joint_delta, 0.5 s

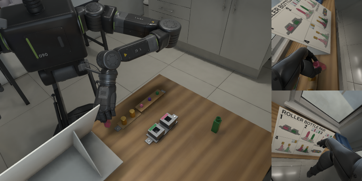R joints 123 44 -77 120 -98 98 -106, 453 -138 283, 0 0 -100, 100 0 0, 96, tips 15 -12 123, 21 106 124, 4 106 125, -13 107 122, -28 104 102. L joints 82 56 -78 132 55 -67 45, 434 127 55, 0 0 -100, -83 55 0, 6, tips 15 -31 124, 16 -61 125, 6 -43 72, -10 -40 64, -21 -39 57. Torso joints 170. Base. Camera 944 115 641, -70 20 -69, 35 93 -9

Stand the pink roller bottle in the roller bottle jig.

L530502527502548460530494t503472488i505527488m500500495r500500495l501499496 B500500500
